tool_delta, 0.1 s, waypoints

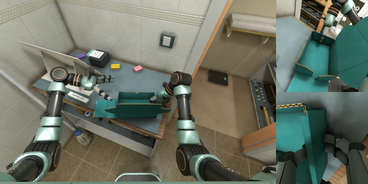R 99 618 381, -40 92 -1, 92 40 2, 5, tips 0 -11 142, 12 11 144, -12 11 144. L -123 472 395, 94 35 2, 14 -32 -94, 126, tips 0 96 131, 12 -91 136, -12 -90 136. Base. Head 0 52. Camera 657, 0 79 61, 100 0 0

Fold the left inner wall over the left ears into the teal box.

R506498505502499500495t500521488i500481491m500479490 L506496505499504487500t500484512i500512509m500515510 B500500500 E502499
